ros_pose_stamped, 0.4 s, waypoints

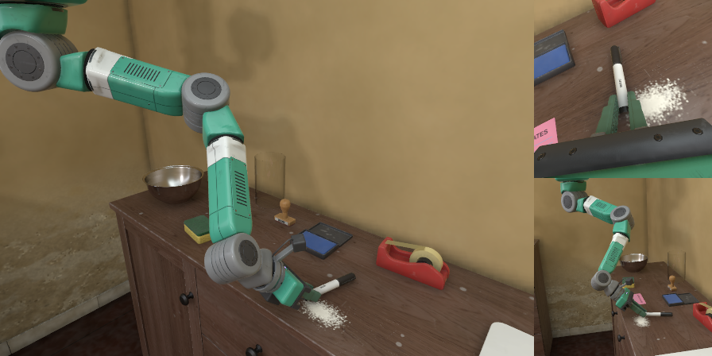R 547 247 16, 23 73 -64, 95 -30 0, 16. Base. Camera 865 -225 497, -63 68 -37, 73 68 0
pose: {position: {x: 0.5468, y: 0.2473, z: 0.0157}, orientation: {x: -0.730, y: -0.537, z: -0.340, w: 0.251}}
gripper: {position: 0.0159}
base: {forward: 0.0000, left: 0.0000, turn_left: 0.000}

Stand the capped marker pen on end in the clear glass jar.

pose: {position: {x: 0.5447, y: 0.2480, z: 0.0427}, orientation: {x: -0.723, y: -0.545, z: -0.342, w: 0.250}}
gripper: {position: 0.0000}
